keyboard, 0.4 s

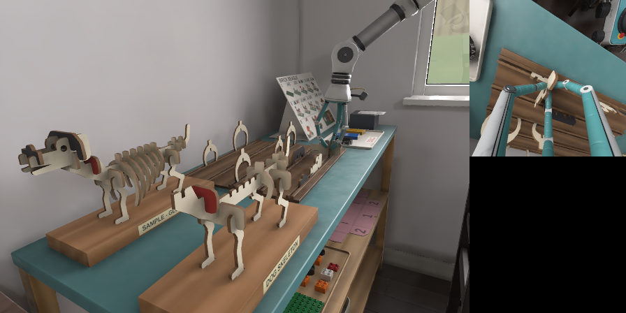R 312 289 1033, -11 99 -1, -57 -7 -82, 12, tips 0 -8 200, 11 9 200, -12 9 200. Base. Camera 342, -1 29 96, 100 5 0

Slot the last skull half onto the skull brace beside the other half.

> a8 r50 s14 q8 z16 thumb 0 -10 -1 index 4 1 -1 middle -7 4 -1
